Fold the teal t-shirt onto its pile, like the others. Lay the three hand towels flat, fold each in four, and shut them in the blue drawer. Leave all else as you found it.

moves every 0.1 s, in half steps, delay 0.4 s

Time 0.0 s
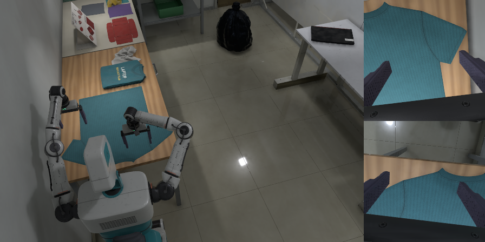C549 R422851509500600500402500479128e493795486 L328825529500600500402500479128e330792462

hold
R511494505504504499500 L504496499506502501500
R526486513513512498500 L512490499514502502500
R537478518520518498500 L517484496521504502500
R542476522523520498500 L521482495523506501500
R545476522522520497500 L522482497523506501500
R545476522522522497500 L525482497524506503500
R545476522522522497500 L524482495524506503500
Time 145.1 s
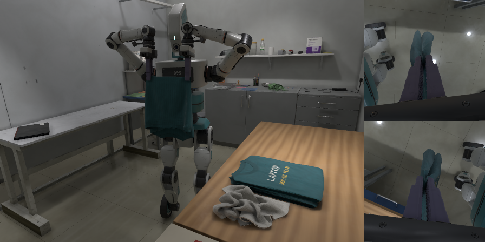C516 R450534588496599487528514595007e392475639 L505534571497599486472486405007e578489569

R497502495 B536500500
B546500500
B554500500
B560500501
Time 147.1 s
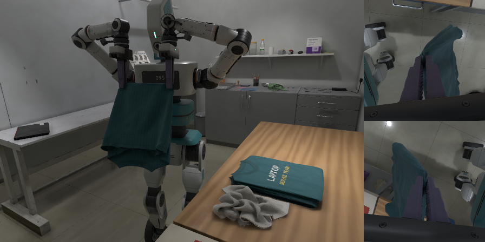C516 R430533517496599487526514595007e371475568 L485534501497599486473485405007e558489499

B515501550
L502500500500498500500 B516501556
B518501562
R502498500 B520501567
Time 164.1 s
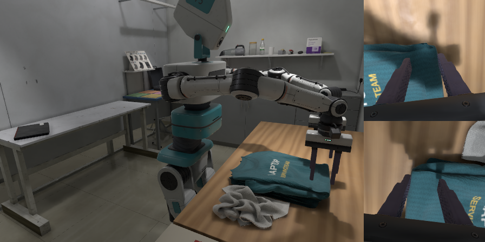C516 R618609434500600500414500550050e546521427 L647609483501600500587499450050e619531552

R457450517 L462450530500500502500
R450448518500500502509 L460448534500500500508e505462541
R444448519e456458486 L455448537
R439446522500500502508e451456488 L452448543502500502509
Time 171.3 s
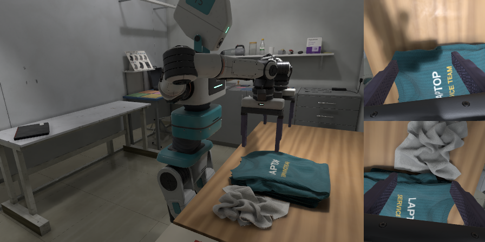C516 R564580440500600500413500550099e498506405 L611586519500600500586500450100e623516593

R492554499520500489474 L507546517480500511506
R490562498523500486500 L507554521475500514500
R491558503523500486471 L505552519475500514506
R493556503522500488500 L504550515478500512500
R495554503522500488487 L502550512478500512503
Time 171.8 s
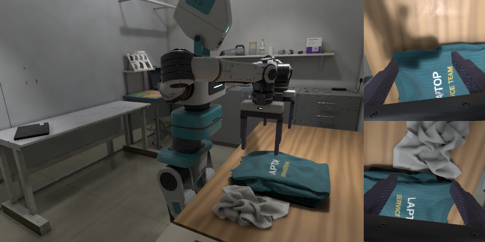C516 R564587439504600508413500550090e493511403 L612591521496600493586500450103e622521601

R497552504523502486500 L500550510477500514500
R497552506523500486488 L501548508477500514503
R499550506522500488500 L499546506478500512500
R501548506524500488487 L499546504478500512503
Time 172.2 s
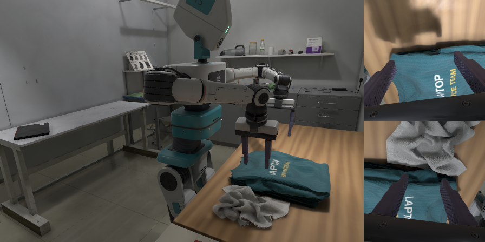C516 R562598440512597523413500550051e485519401 L612601524487597478586500449112e619528613

R501544506525500486500 L498544502477500514500
R501544504520502487500 L496544499478498512500e485516520
R501546504512502492500 L496550497487498506500
R503548505 L496554499496500501500
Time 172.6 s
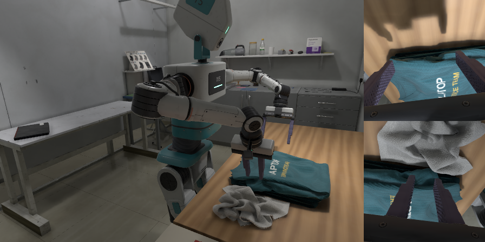C516 R562609441522589539413499550026e477527401 L612611526477589461586500449118e613536623

R505544507 L494546497
R507534509 L495534493
R506518511 L494516489
R508506515 L490502486
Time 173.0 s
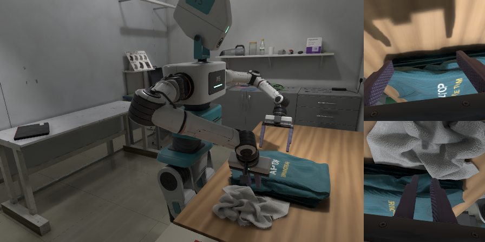C516 R562619442529582550414500551022e475532401 L611622526471582450586500450118e610540627

R511502520e519494497 L487492480
R512502522 L486490475
R516500523 L486490473
R514500525 L486492473
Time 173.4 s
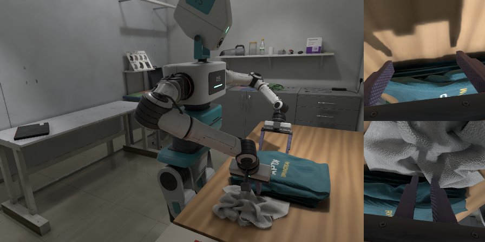C516 R564625444529582550414500551022e479534401 L610628524471582450586500449118e611543625

R516500527 L486494475
R517500529 L484496475
R519498532 L484498475
R519498534 L486500475e512496480
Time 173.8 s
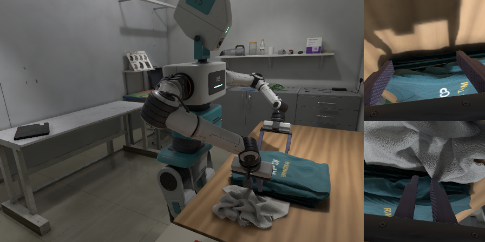C516 R567625449529582550414500550022e483533400 L607626519471582451586500450118e613544622

R519500534 L488500478
R517502533 L488500476
R515504531 L486500473
R509506518 L490504484
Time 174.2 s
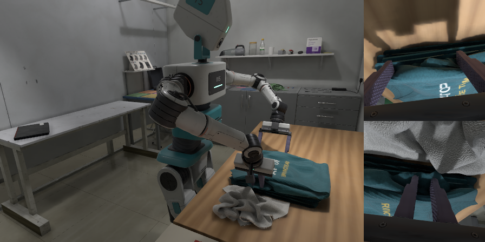C516 R570625456529582549414500551022e489533400 L604625513471582451586500449118e615544618

hold
L498502498
R497502495 L503498505
R490496486 L508490512
